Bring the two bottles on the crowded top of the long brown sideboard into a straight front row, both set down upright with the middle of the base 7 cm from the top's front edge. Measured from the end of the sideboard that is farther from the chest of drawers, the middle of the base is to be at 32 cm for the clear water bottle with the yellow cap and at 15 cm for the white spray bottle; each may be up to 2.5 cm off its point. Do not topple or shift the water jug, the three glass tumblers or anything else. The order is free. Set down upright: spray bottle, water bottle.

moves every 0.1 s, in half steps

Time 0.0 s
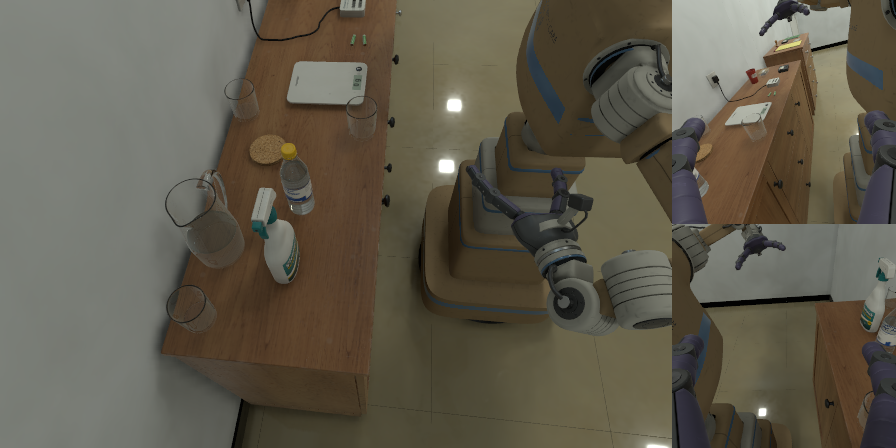C559 R555631475492527404401512511126t500426646i500574647e594626586 L562642361488512598597524509126t500575646i500426647e627637311

R504498502 L504498502
R504494502 L504494502
R501486503e496498498 L504484502e504482500
R501474503e494492498 L501472503e506464500
R504462502e493480495 L501462503e506452500
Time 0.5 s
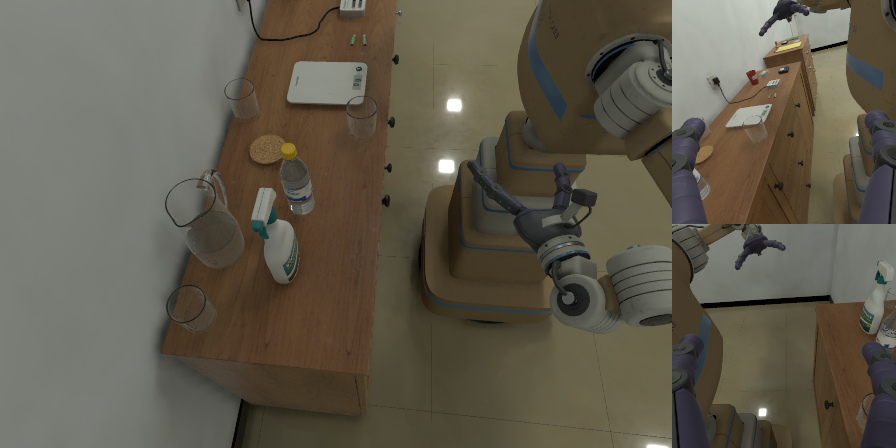C559 R555627475492527404401512511126t500426646i500574647e594626586 L562638361488512599597524509126t500575646i500426647e628633311

R504454502e493472495 L504454502e506450500
R504446502e493468495 L504446502e506450500
R504446502e493466495 L502446501e504452500
R502452501e495466496 L502450501e503456499
R502460501e497468497 L504458502e500460500
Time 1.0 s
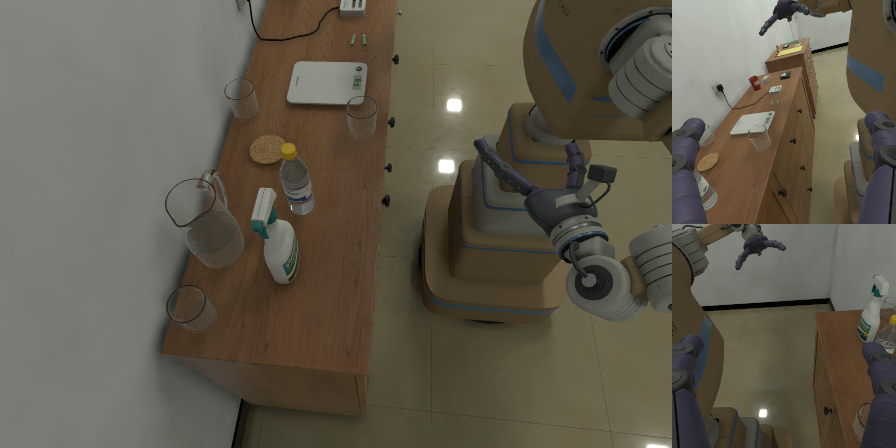C559 R555616475492527404401512511126t500426646i500574647e592617585 L562627361488512598597524509126t500575646i500426647e629621311

R503460503e499468497 L504458502e502458501
R503458503e499466497 L502458501e502456501
R504460502e497468497 L503460503e500458500
R502458501e497466497 L503458503e500456500
R502450501e497460497 L502450501e502450501
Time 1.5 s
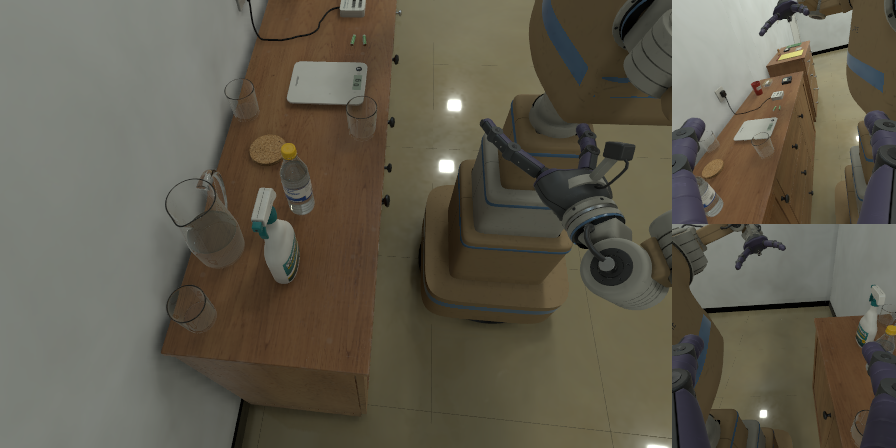C559 R555604475492527404401512511126t500426646i500574647e592608584 L562615361488512598597524509126t500575646i500426647e630609311

R503454503e497462497 L502454501e502454501
R503460503e499468497 L504460502e500460500
R504458502e497466497 L503456503e500458500
R502454501e497464497 L503454503e502454501
R504456502e497464497 L504456502e502452501
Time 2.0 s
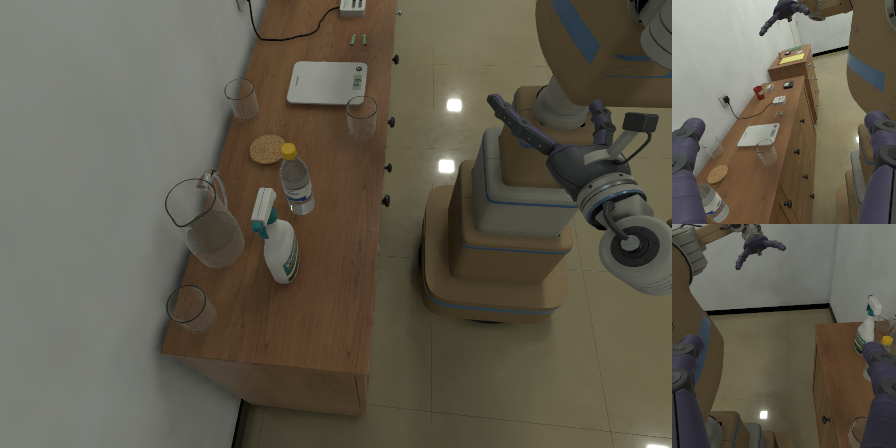C559 R555593475492527404401512511126t500426646i500574647e591599584 L562604361488512598597524509126t500575646i500426647e631597311

R503454503e497464497 L504454502e500452500
R503456503e497466497 L502454501e500452500
R501460503e497468497 L501460503e502452501
R504472502e499476497 L503470503e502456501
R504484502e497490497 L504482502e500474500
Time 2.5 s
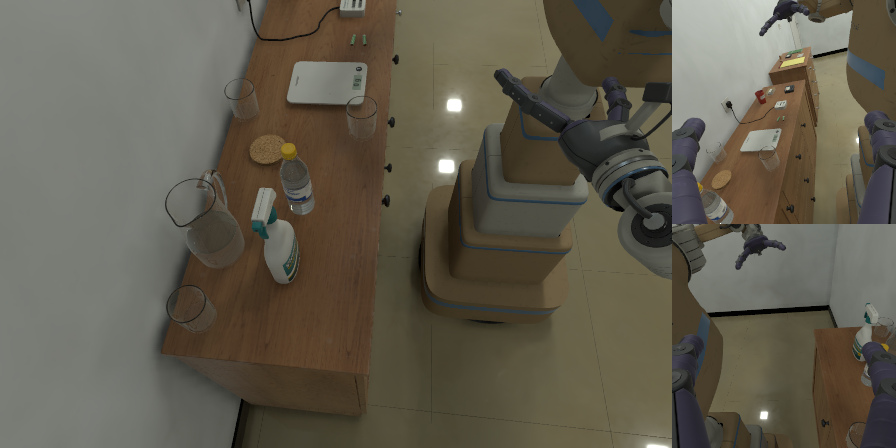C559 R555584475492527404401512511126t500426646i500574647e591590583 L562595361488512599597524509126t500575646i500426647e631585311

L504492502e500490500
hold
hold
hold
L490504498497500501500
L474516496494502500500
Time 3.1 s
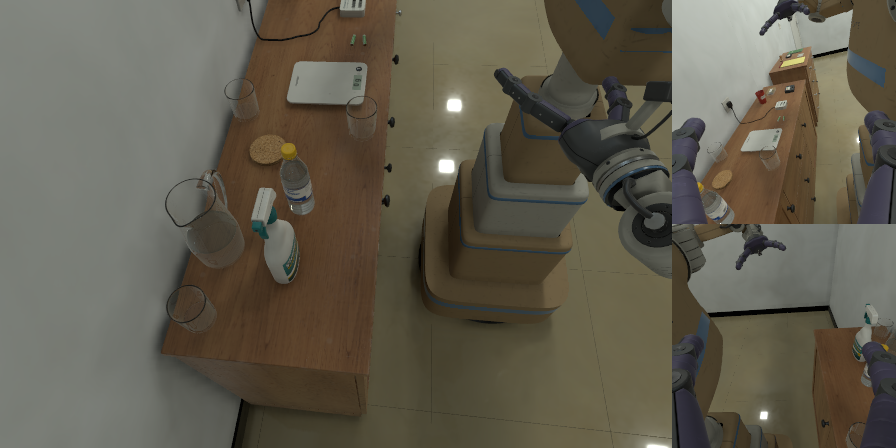C559 R555584475492527404401512511126t500426646i500574647e590590583 L562595360488513598597524509126t500575646i500426647e630583311

L452530491491502496500
L436544487489500495500
L425554487486498497500
L421560487484498496500
L420564489485494494500
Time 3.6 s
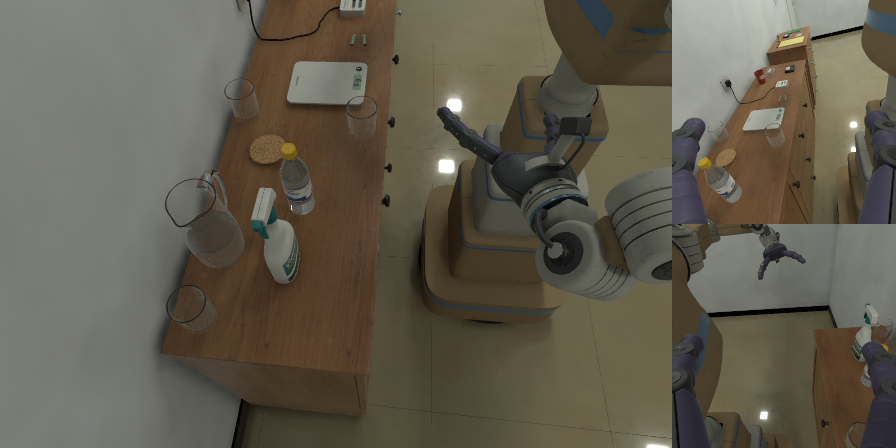C559 R555584475492527404401512511126t500426646i500574647e590590583 L544608357489523597598521506126t500575646i500426647e610578308

L419566493486492492500
L421568493486490492500
L422570496487486490500
L425572499489484491500
L428572501489482491500
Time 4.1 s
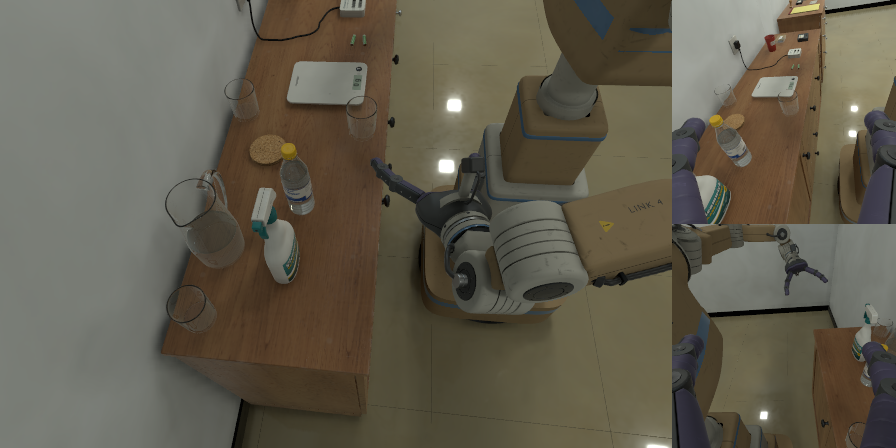C559 R555584475492527404401512511126t500426646i500574647e591590583 L523627355483533593598514513126t500575646i500426647e588584311

L426576502491478490500
L425576504491474490500
L429578505491470490500
L432576507493466491500
L436576508494464489500
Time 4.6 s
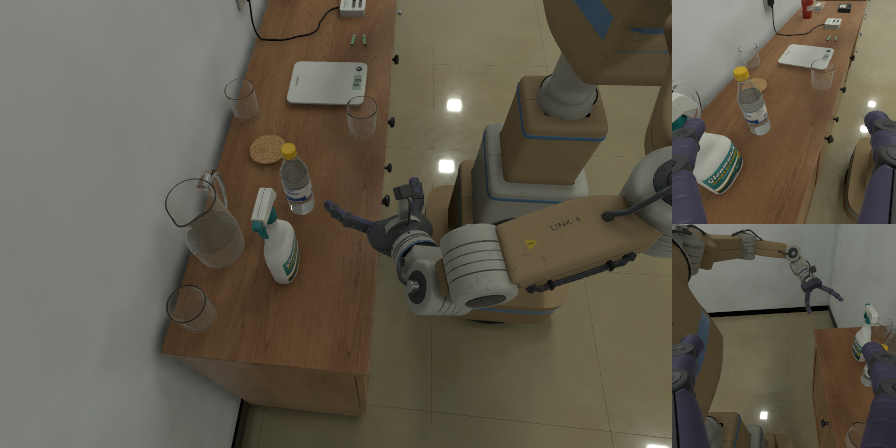C559 R555584475492527404401512511126t500426646i500574647e591590583 L505647356470541586595507530126t500575646i500426647e579596316

L442572509495462491500
L446568510495460491500
L452562511497458492500
L459556511497458492500
L465552512496460494500
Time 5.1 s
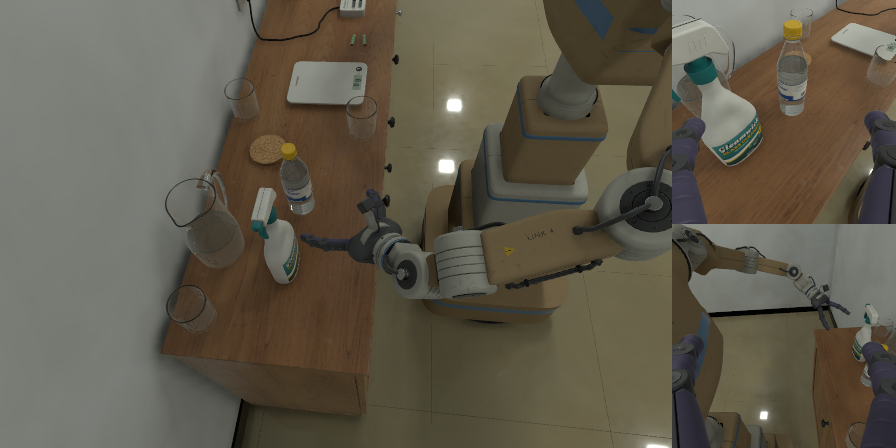C559 R555584475492527404401512511126t500426646i500574647e591590583 L490667359446548569579499562126t500575646i500426647e580608320

L469546511496460494500e511534511
L472540510497460497500
L477536510497460497500
L482532508497460497500
L484528507497460497500
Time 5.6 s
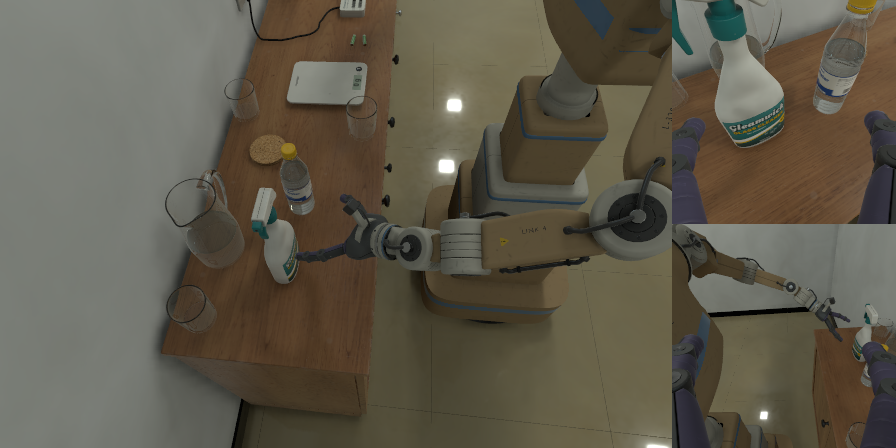C559 R555584475492527404401512511126t500426646i500574647e591590583 L482679361430552549556498583126t500575646i500426647e583617323

L488524508497460497500
L489518506496460498500
L491516505496462498500
L497514503496464498500
L499510502498468499500
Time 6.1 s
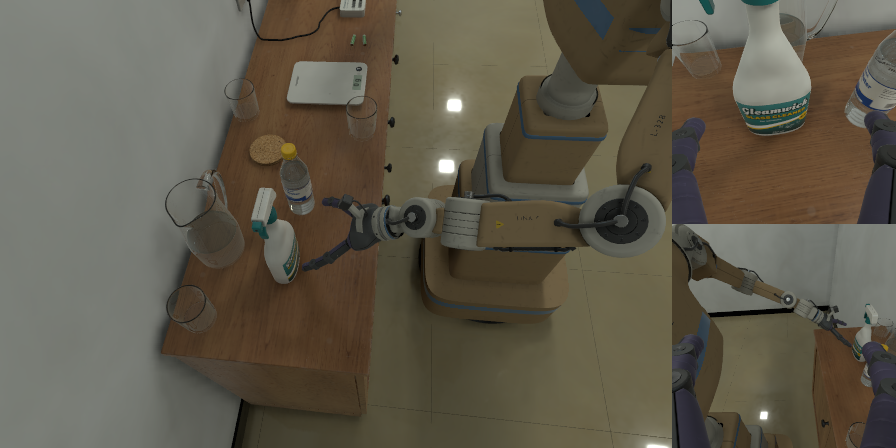C559 R555584475492527404401512511126t500426646i500574647e591590583 L479686361419555519522499598126t500575646i500426647e585626329

L501504503498474499500
L501500503497482501500
L502498501497490501500
hold
hold
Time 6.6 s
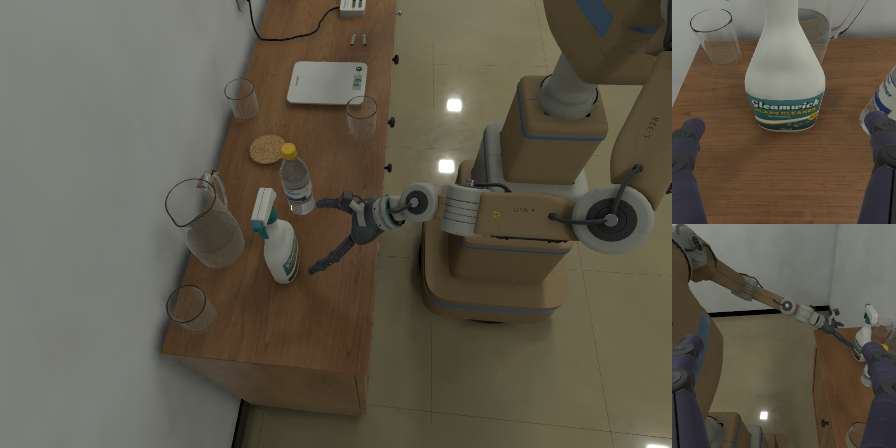C559 R555584475492527404401512511126t500426646i500574647e591590583 L479687361417556507508500600126t500575646i500426647e586630332

hold
hold
L504496502e494494498
L504494502
hold
hold
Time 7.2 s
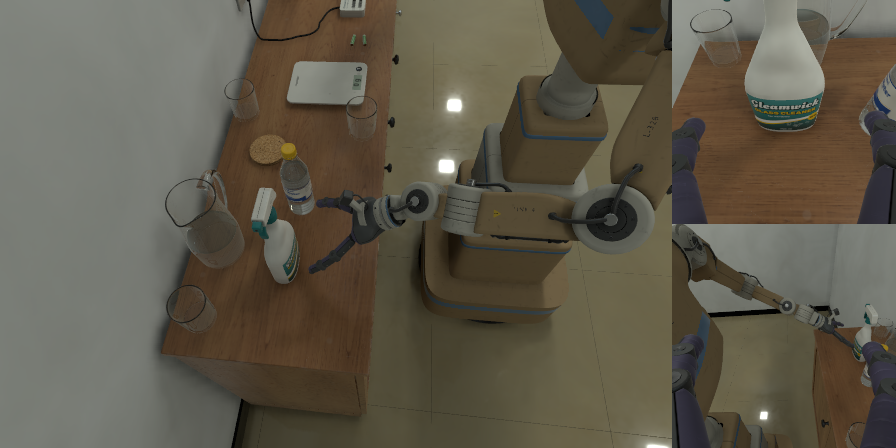C559 R555584475492527404401512511126t500426646i500574647e591590583 L479687361417556507508500600126t500575646i500426647e585629332

L503496499
hold
L497500501t500499500i500501500
L486508503
L469518502
L455528503
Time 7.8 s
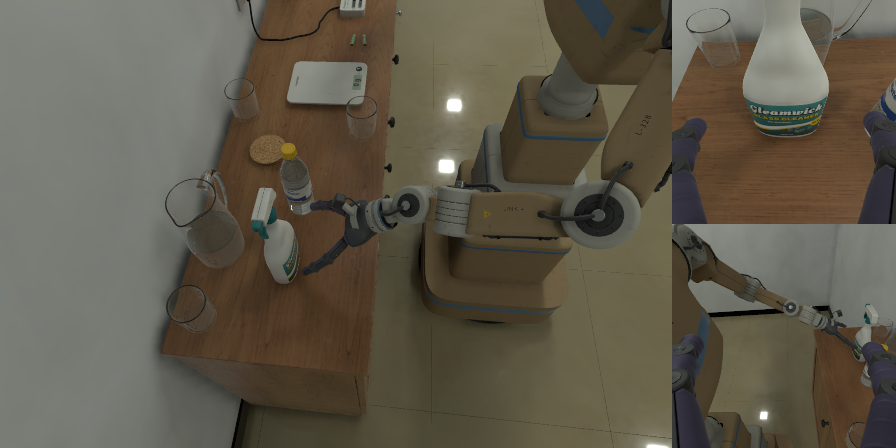C559 R555584475492527404401512511126t500426646i500574647e591590583 L474690361417555507508500600126t500574646i500427647e583630335

L446536506
L442536504
L449532503
L462524504
L472518504
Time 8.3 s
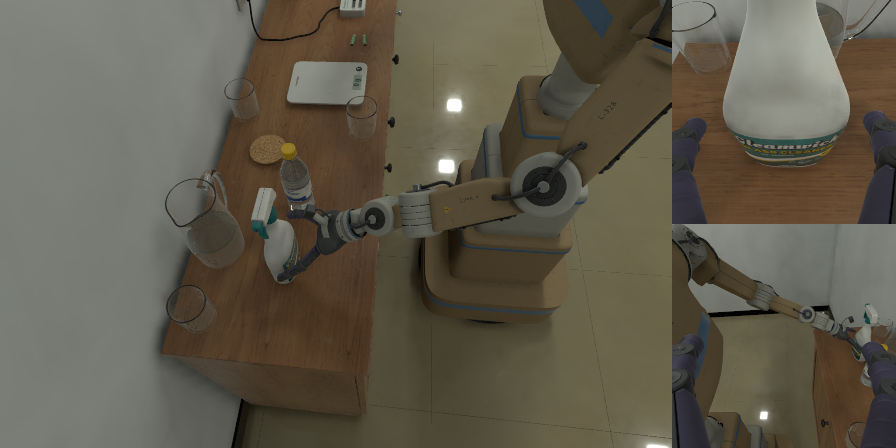C559 R555584475492527404401512511126t500426646i500574647e591590583 L461699362417555507508500600126t500574646i500427647e570633350

L475514503500498500500
L484508502
hold
hold
hold
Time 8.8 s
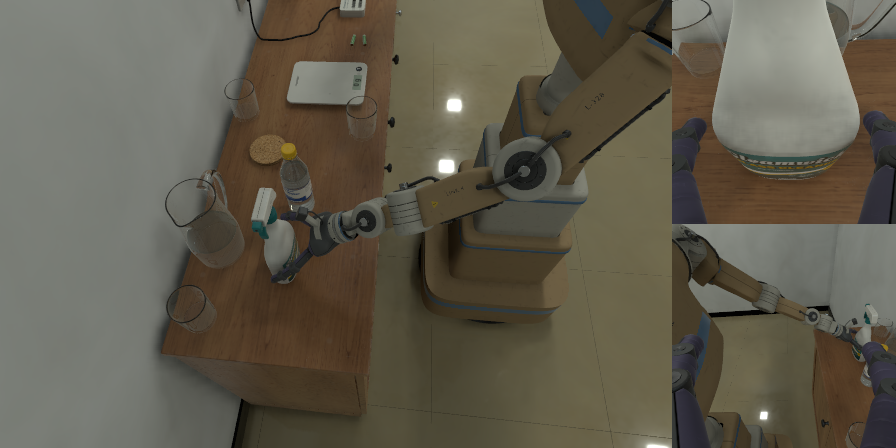C559 R555584475492527404401512511126t500426646i500574647e591590583 L457701363417555506508500600126t500574646i500427647e564632356

L503496499
hold
Lt500495500i500505500
hold
Lt500495500i500504500
Lt500496500i500504500
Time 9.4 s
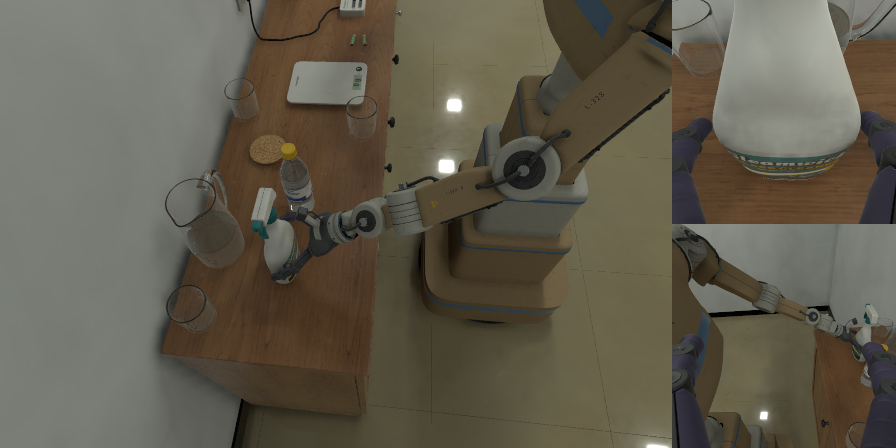C559 R555584475492527404401512511126t500426646i500574647e591590583 L457701363417555506508500600119t500568646i500432647e564632357

Li500504500
Lt500497500i500504500
Lt500498500i500504500
Lt500497500i500504500
Lt500497500i500504500
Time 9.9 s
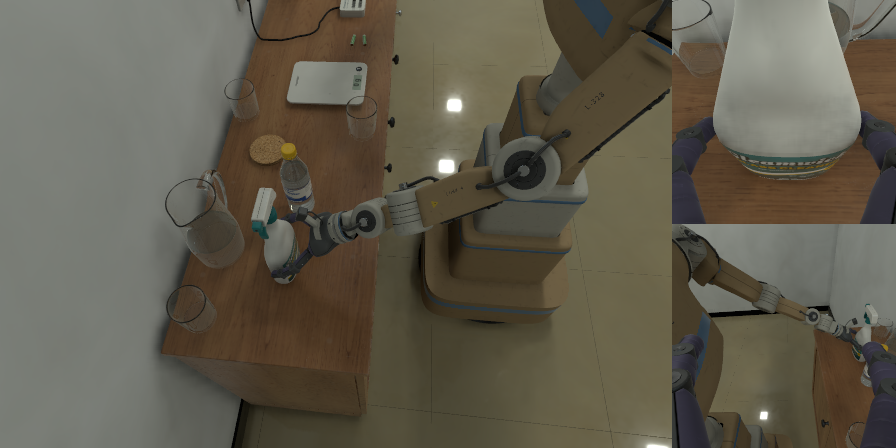C559 R555584475492527404401512511126t500426646i500574647e591590583 L457701363417555506507500600108t500563646i500439647e564632357

Lt500497500i500504500
Lt500497500i500504500
Lt500497500i500504500
Lt500502500i500504500
Li500504500
Lt500493501i500509501
Lt500478501i500529499
Lt500466499i500547493
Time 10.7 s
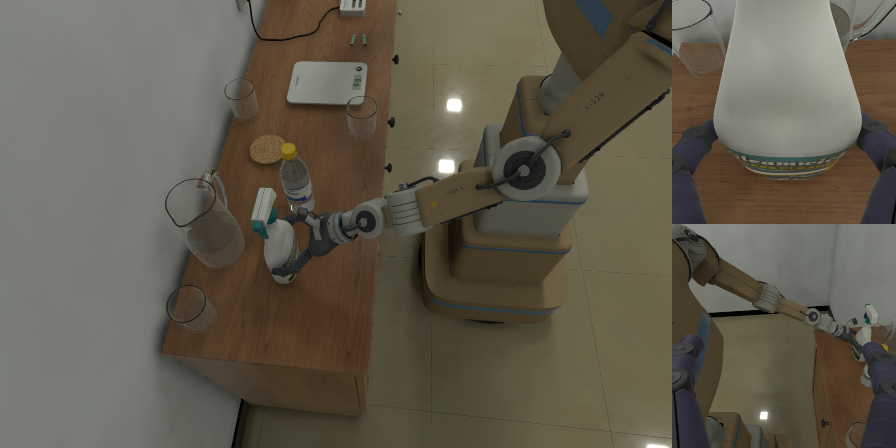C559 R555584475492527404401512511126t500426646i500574647e591590583 L457701363417555506508500600096t500559647i500446647e564632357

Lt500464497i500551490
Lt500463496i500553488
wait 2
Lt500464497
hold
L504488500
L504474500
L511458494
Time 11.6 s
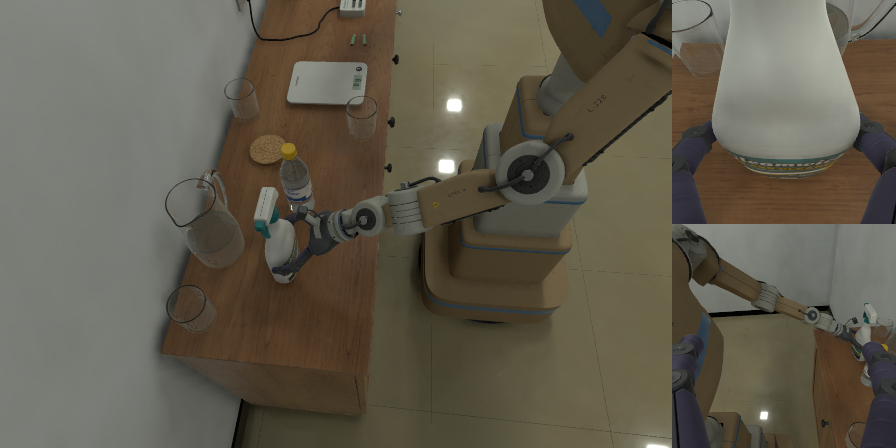C559 R554584475492527404401512511126t500426646i500574647e591590583 L457699363417556506507500600094t500557646i500446647e565632355

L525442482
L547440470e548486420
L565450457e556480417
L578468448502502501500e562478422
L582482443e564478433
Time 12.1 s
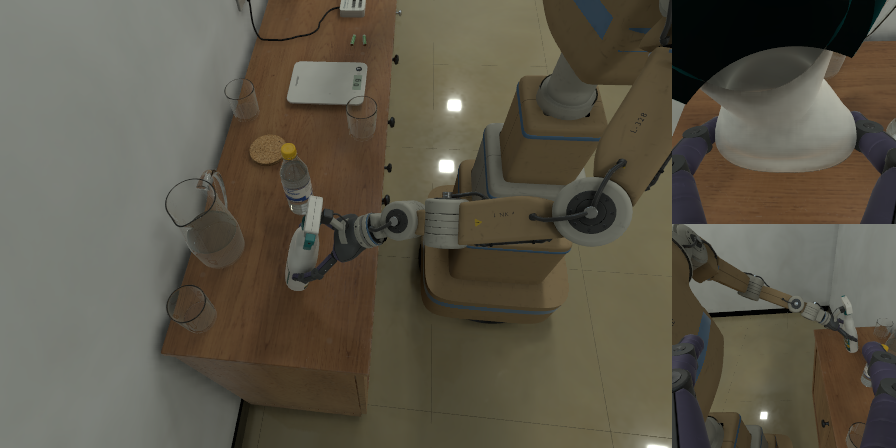C559 R555584475492527404401512511126t500426646i500574647e591590583 L472690352417556507508500600093t500557646i500446647e580629335

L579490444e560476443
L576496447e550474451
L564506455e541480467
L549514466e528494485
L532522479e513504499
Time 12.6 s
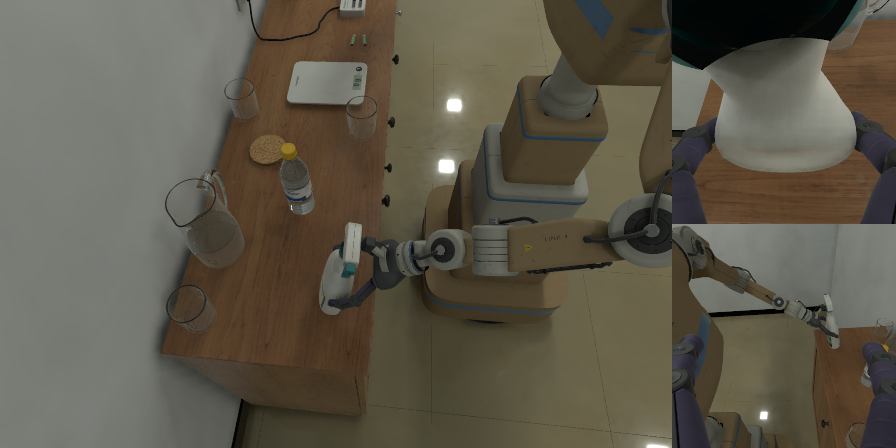C559 R555584475492527404401512511126t500426646i500574647e591590583 L488693341417556507508499600093t500556646i500446647e593624324

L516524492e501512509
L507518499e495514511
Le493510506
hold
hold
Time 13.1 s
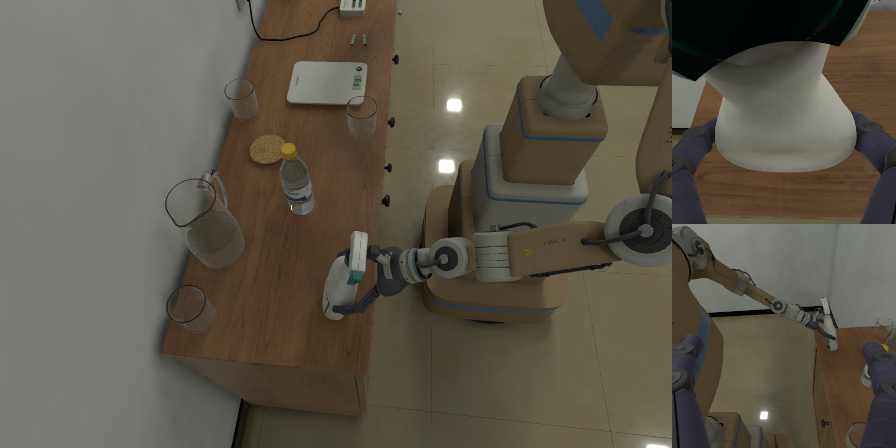C559 R555584475492527404401512511126t500426646i500574647e591590583 L489697340417556507508499600093t500556646i500446647e594626325

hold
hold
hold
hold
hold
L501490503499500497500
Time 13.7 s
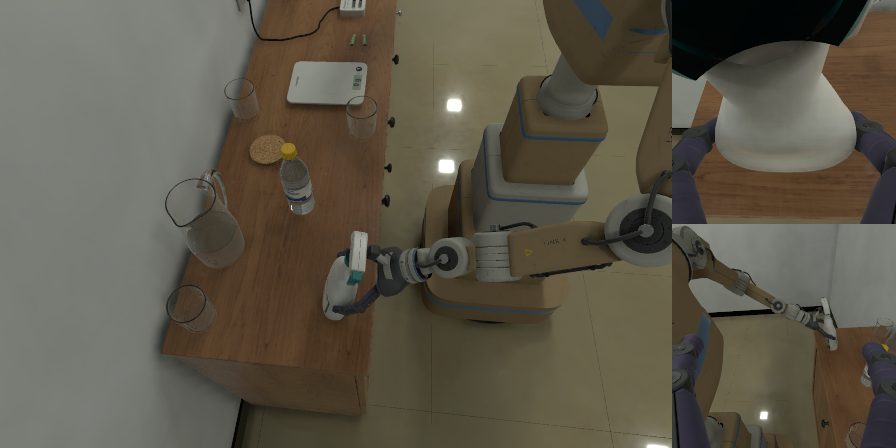C559 R555584475492527404401512511126t500426646i500574647e591590583 L489697340417556507508499600093t500556646i500446647e594626325

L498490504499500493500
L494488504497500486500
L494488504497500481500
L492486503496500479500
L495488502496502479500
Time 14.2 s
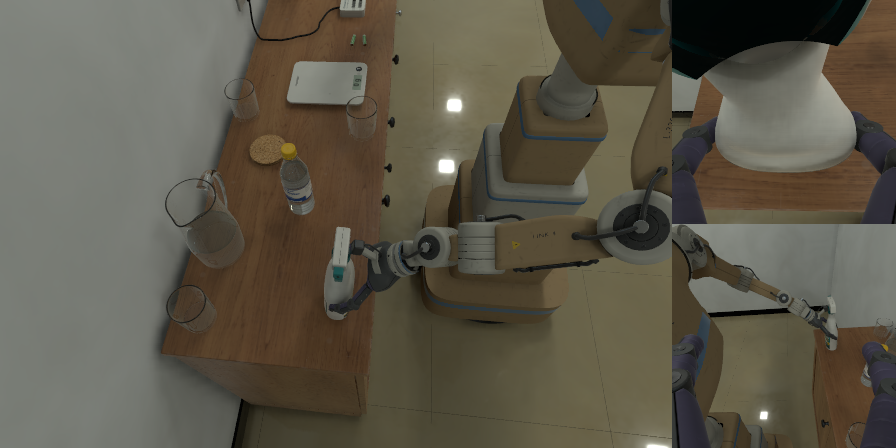C559 R555584475492527404401512511126t500426646i500574647e591590583 L487696340426567505508501600093t500557646i500446647e589623325

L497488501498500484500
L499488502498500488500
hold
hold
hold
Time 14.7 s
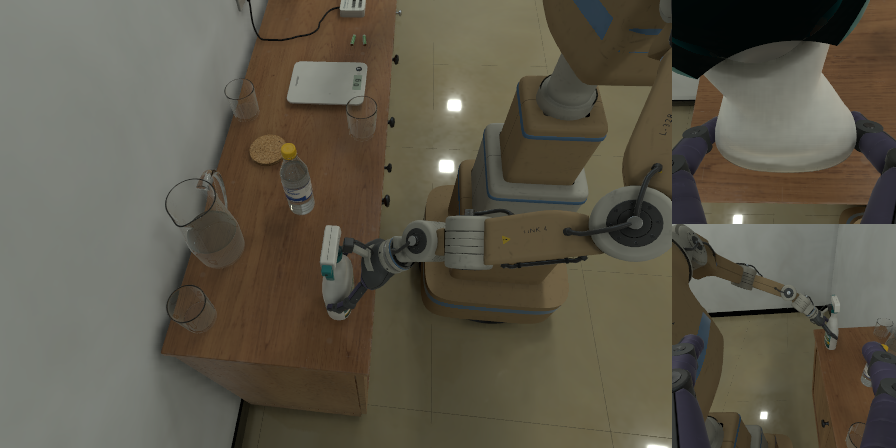C559 R555584475492527404401512511126t500426646i500574647e591590583 L486696340431573505508502600093t500557646i500446647e586621325

hold
L504494502
L502500501
L503504503
L503504503
L504504502
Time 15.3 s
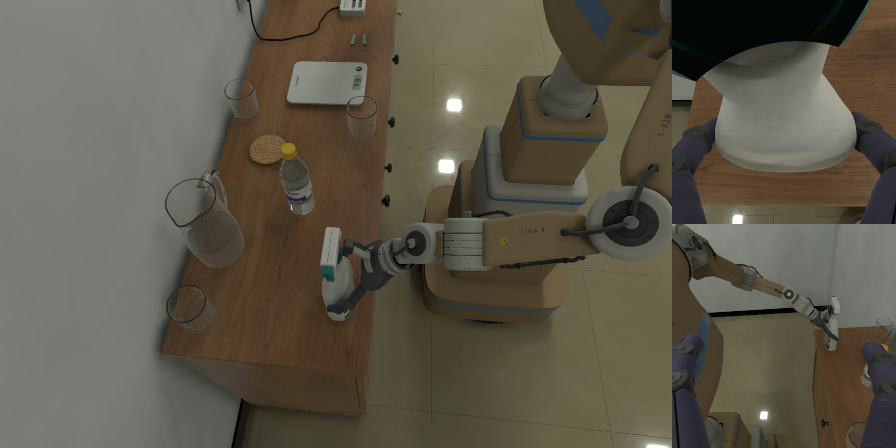C559 R555584475492527404401512511126t500426646i500574647e591590583 L486697340431572505509502600093t500557646i500446647e585622326

L504504502
L504504502
L504504502
L504492502
hold
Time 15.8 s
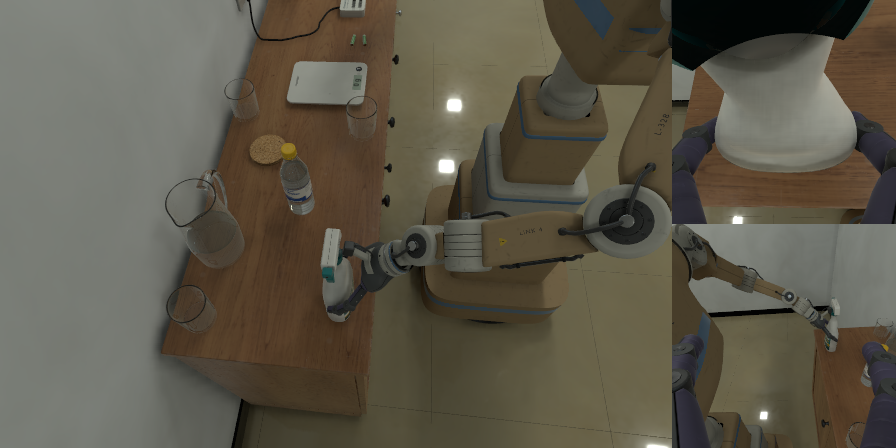C559 R555584475492527404401512511126t500426646i500574647e591590583 L486699340431572505509502600093t500557646i500446647e585623327

hold
hold
hold
hold
L502496501t500469499i500548491
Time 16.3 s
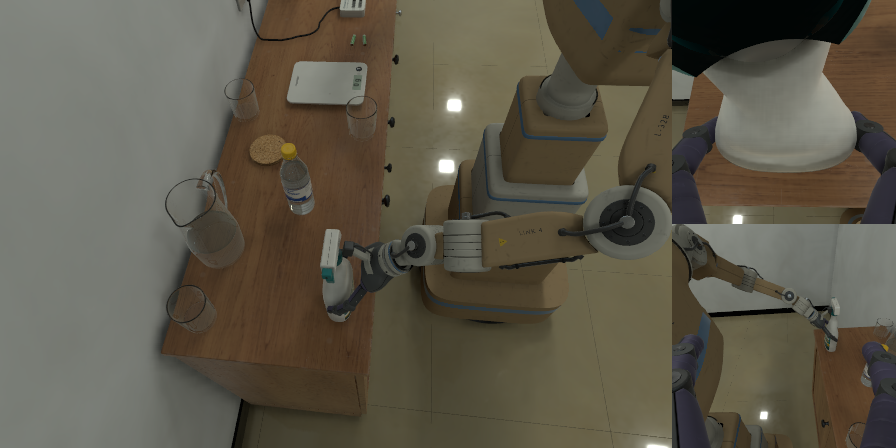C559 R555584475492527404401512511126t500426646i500574647e591590583 L486699340431573505509502600093t500557646i500446647e585623327

Lt500485501i500522500
L504496502t500501500i500499500
Lt500502500i500497500
Lt500504500i500496500
Lt500512499i500488500
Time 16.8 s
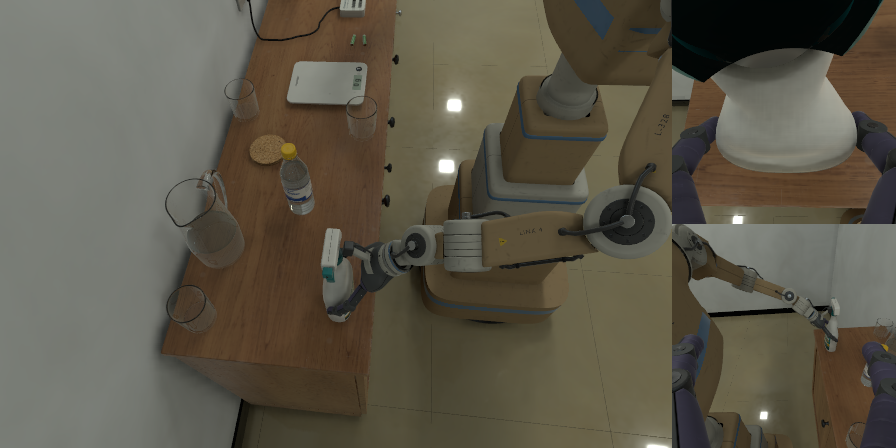C559 R555584475492527404401512511126t500426646i500574647e591590583 L486699340431572504508502600100t500560646i500443647e585623327

Lt500510500
Lt500505500i500493500
hold
Lt500498500
hold
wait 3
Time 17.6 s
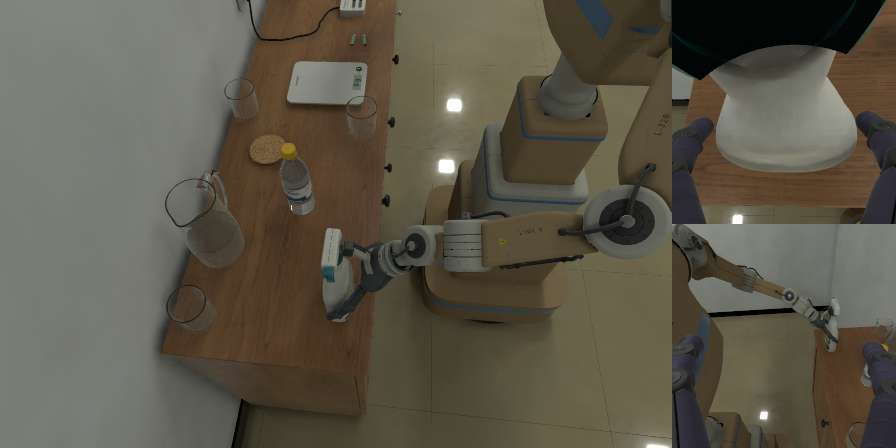C559 R555584475492527404401512511126t500426646i500574647e590590583 L486699340431572505509502600118t500568646i500433647e585623327

L515484500t500499500
L529468499t500494502i500508502
L548450500t500499500i500502499e541474467
L562438506t500494502i500509502e556470463
L570432524501504503500t500502499i500497499e555458460
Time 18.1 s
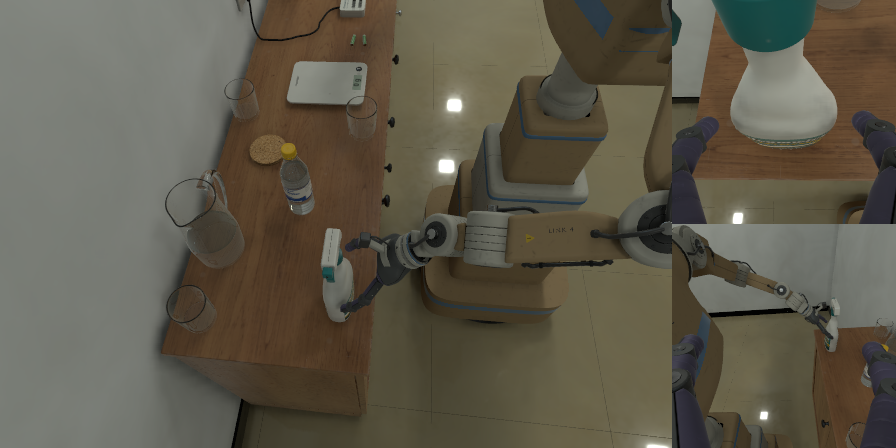C559 R555584475492527404401512511126t500426646i500574647e591590583 L495690341431572504508502600109t500564647i500438648e594618320

L569436548502508505500
L565446574504510506500
L554462591503512508500
L538472602503514510500
L521480606504516510500
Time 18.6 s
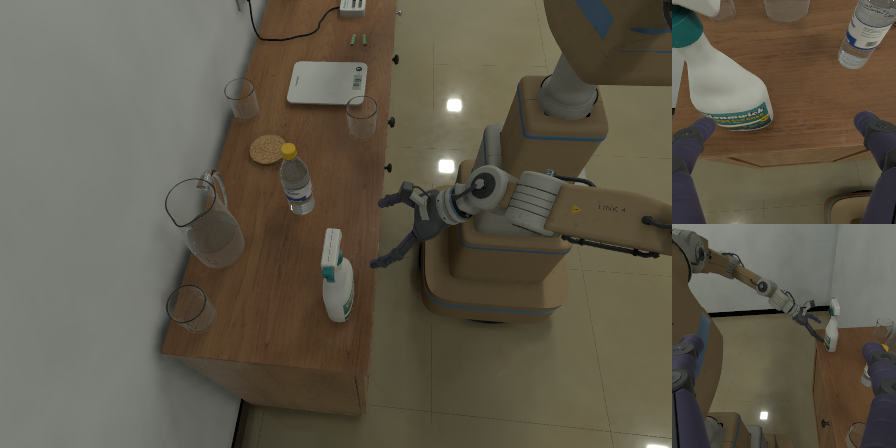C559 R555584475492527404401512511126t500426646i500574647e590590583 L510678360428568512517501598114t500566646i500435647e602612315

L493490607504516510500
L465502602504516512500
L441512592504516512500
L430518582504514510500e449564566
L426520571503512508500
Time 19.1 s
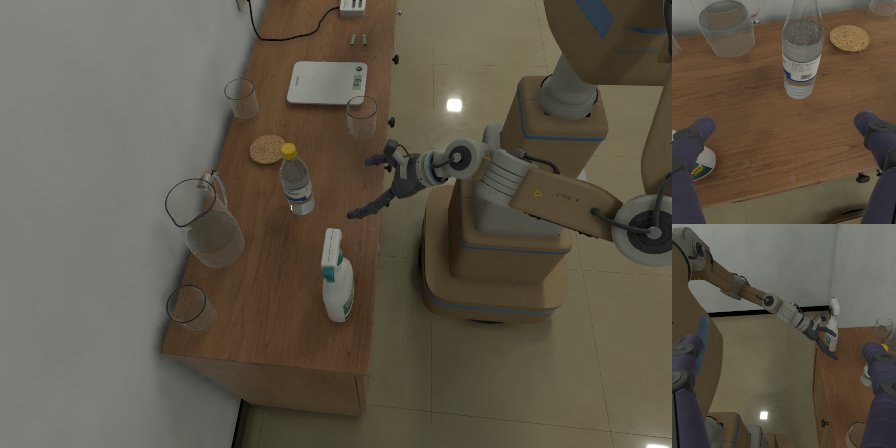C559 R555584475492527404401512511126t500426646i500574647e590590583 L499680385424560524530500595115t500566646i500435647e596631329

L429520557501510507500
L444516542502508505500
L462510525
L481504510
L495500502
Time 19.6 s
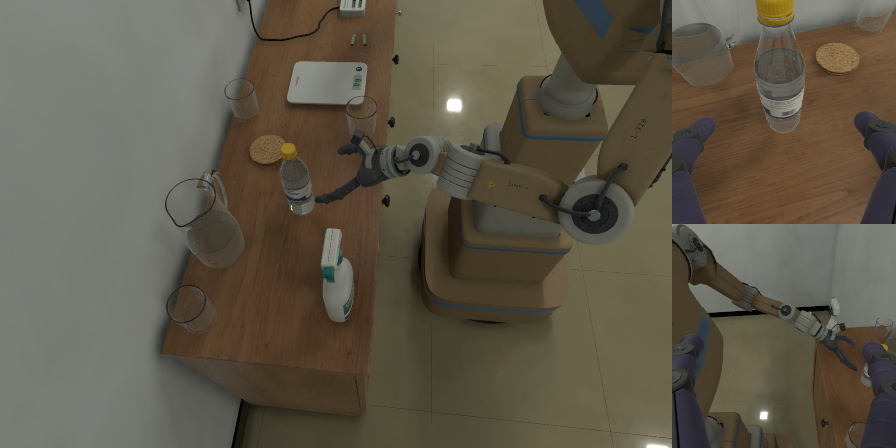C559 R555584475492527404401512511126t500426646i500574647e591590583 L486684395424557529535500594115t500566646i500435647e586637340

hold
hold
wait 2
L503498497
L503500497
hold
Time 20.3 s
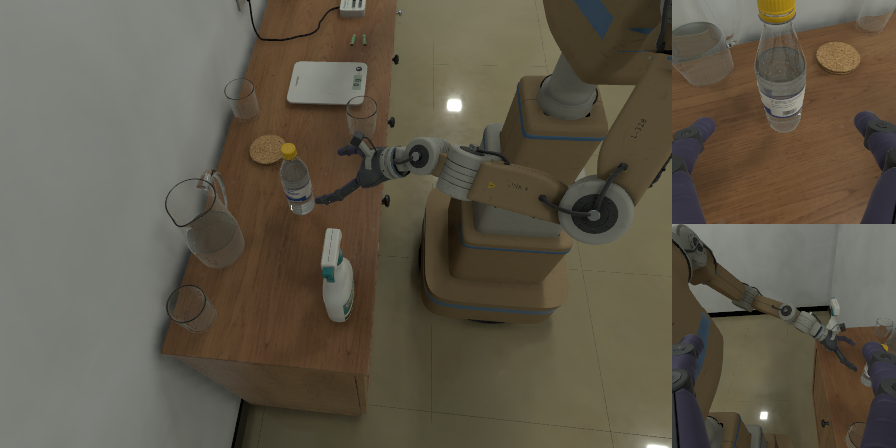C559 R555584475492527404401512511126t500426646i500574647e590590583 L486684395424557529535500594115t500566646i500435647e586637340

L503498499
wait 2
L490504503t500493500i500511500
L475512507
L459522511t500495500
L448530516499502502500
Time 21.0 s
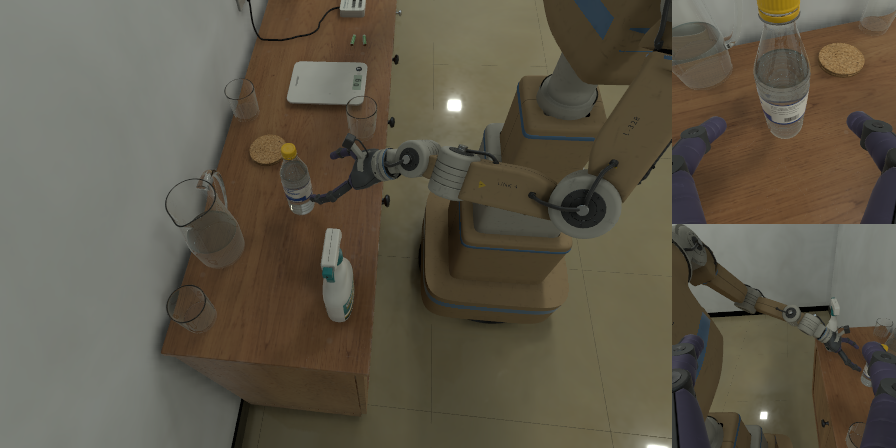C559 R555584475492527404401512511126t500426646i500574647e590590583 L480687396423557529535500594098t500560646i500445647e582638345

L446534517t500499500
L447534517t500498500
L456530517t500496500
L467522512i500505500
L475516509t500490501i500516500
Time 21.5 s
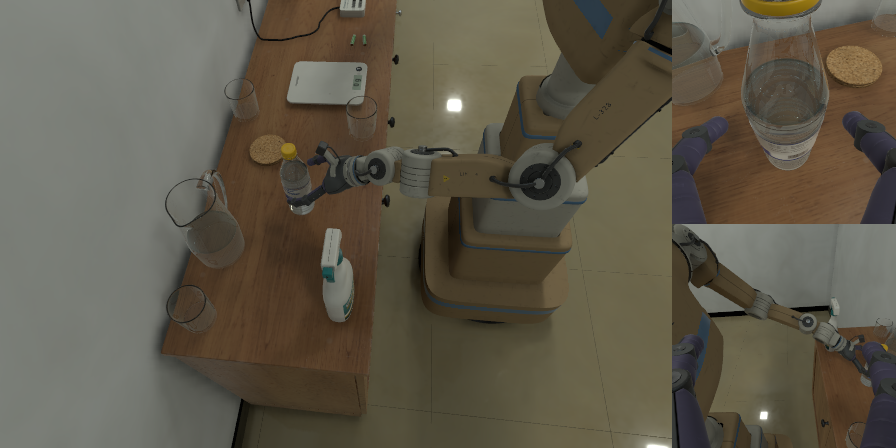C559 R555584475492527404401512511126t500426646i500574647e590590583 L468695400423557530536500593094t500556646i500445647e571639358

L480512507t500497500i500505500
L490506504t500501500i500495500
hold
hold
hold
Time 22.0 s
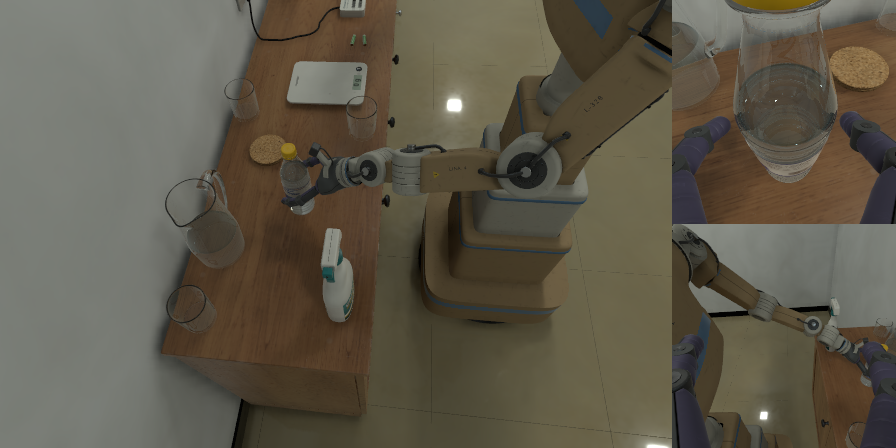C559 R555584475492527404401512511126t500426646i500574647e591590583 L464698402423557530536500593091t500554646i500447647e568638362

Lt500493500i500504500
Li500504500
hold
Lt500499500i500504500
Li500504500
Lt500499500i500504500
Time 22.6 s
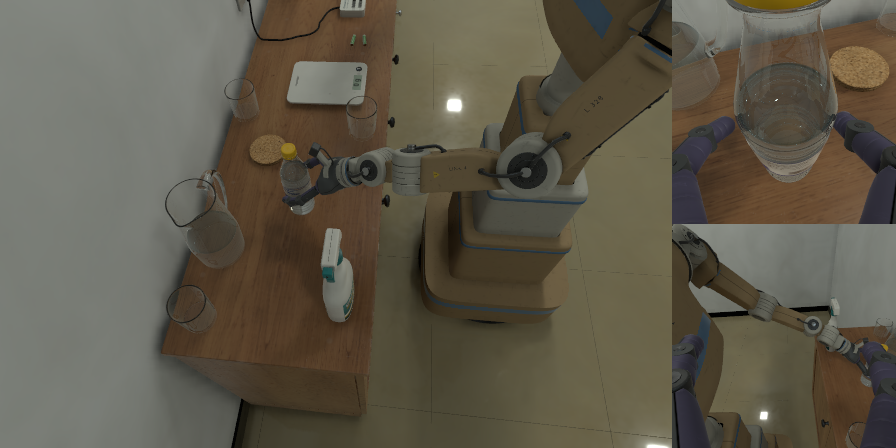C559 R555584475492527404401512511126t500426646i500574647e591590583 L464698402423557530536500593079t500548646i500452647e568638362

Lt500498500i500504500
Lt500497500i500504500
Lt500497500i500504500
Li500504500
Lt500497500i500504500
Lt500496500i500505500
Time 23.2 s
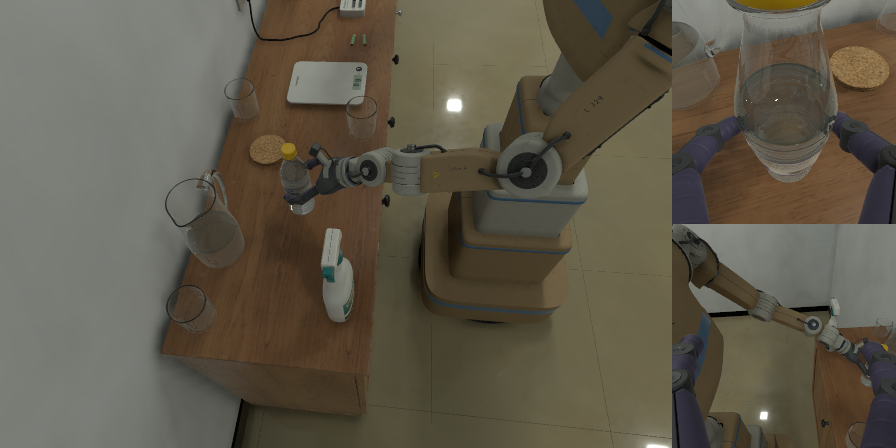C559 R555584475492527404401512511126t500426646i500574647e591590583 L464698402423557530536500593070t500545646i500458647e568638362

Lt500496500i500505500
Lt500496500i500505500
Lt500495500i500505500
Lt500500499i500505500
Lt500499499i500501499
Lt500487498i500518496
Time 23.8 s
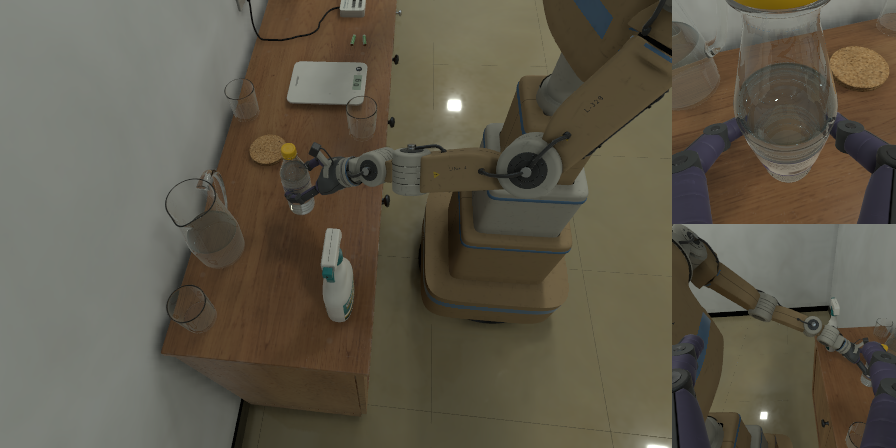C559 R555584475492527404401512511126t500426646i500574647e591590583 L464698402423557529536500593059t500540646i500464647e568638362

Lt500474494i500535488
Lt500466490i500545481
hold
Lt500466489i500545480
hold
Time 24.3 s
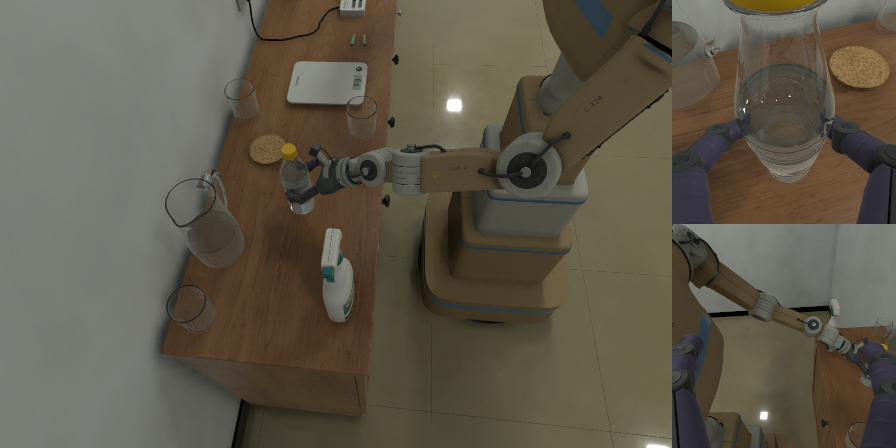C559 R555584475492527404401512511126t500426646i500574647e591590583 L464698402423557530536500593052t500536645i500467646e568638362

hold
hold
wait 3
L503478497
L509462495500498500500e504492476
L524446484502494501500
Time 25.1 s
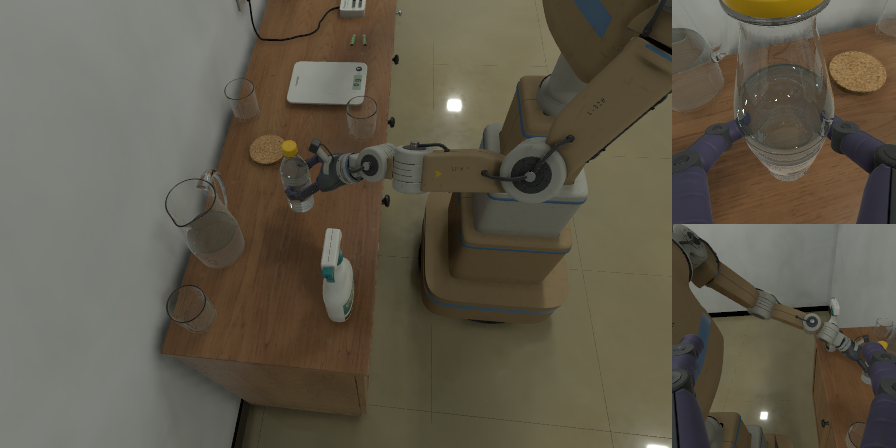C559 R555584475492527404401512511126t500426646i500574647e591590583 L465694401423557529535500594052t500536645i500467646e569638359

L548442472500492500500
L572452456500486500500
L587468447500480500500
L588488443502480501500
L583498445501482503500e569498453
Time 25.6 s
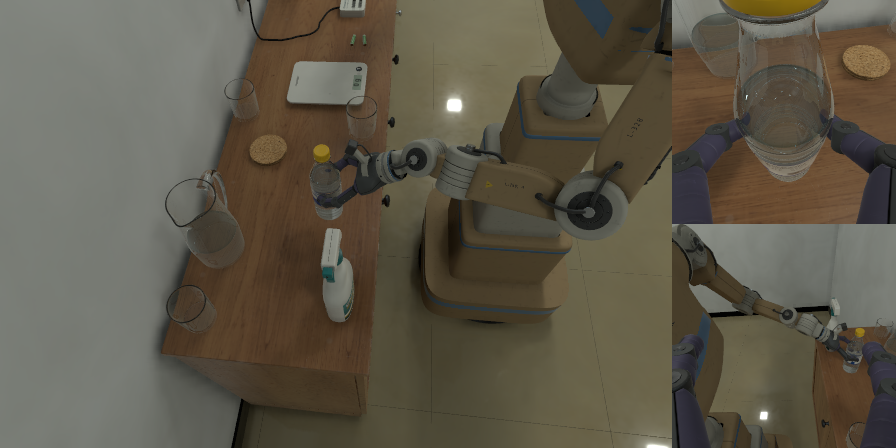C559 R555584475492527404401512511126t500426646i500574647e591590583 L485686388420558517521500598052t500536645i500467646e586639344

L571512453499486502500e556496464
L553522466500490500500e540500482
L532530481e522504498
L516528492e510508506
L507516499e501506507
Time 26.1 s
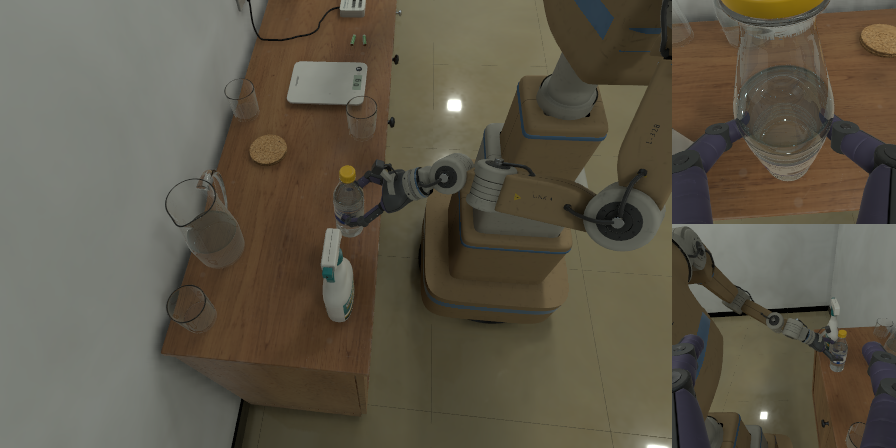C559 R555584475492527404401512511126t500426646i500574647e590590583 L494693382419557513515500599052t500536645i500467646e596639339

Le498504504
L502496501
hold
L503496499
L503500499
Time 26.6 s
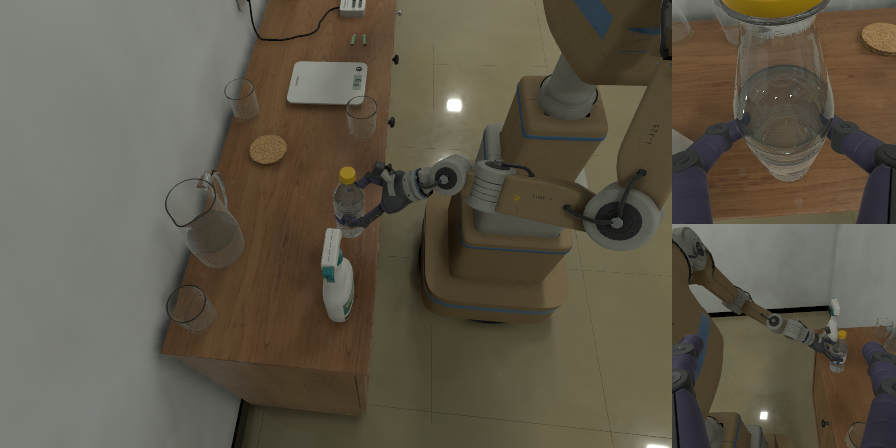C559 R555584475492527404401512511126t500426646i500574647e590590583 L494693382419557513515500599052t500536645i500467646e597640339

L503506499
L502508501
L502506501
L504506502
L504506502
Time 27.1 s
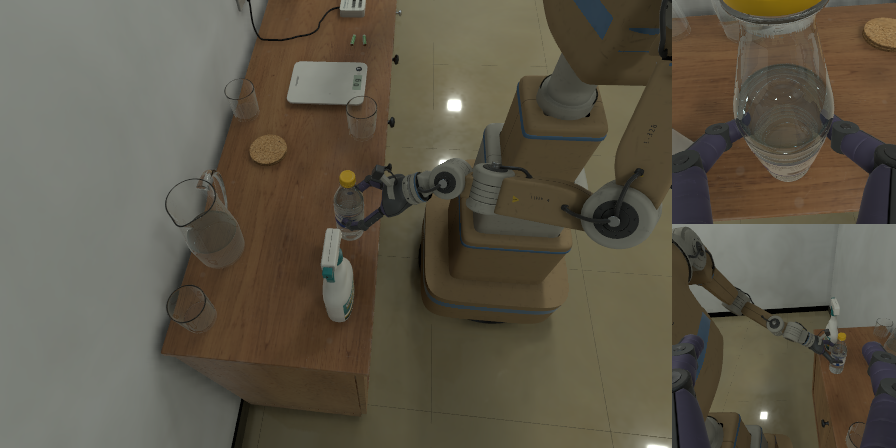C559 R555584475492527404401512511126t500426646i500574647e590590583 L494696382419557513515500599052t500536645i500467646e597641340

L502508501
L503508499
L503508499
L504508500
L504494500
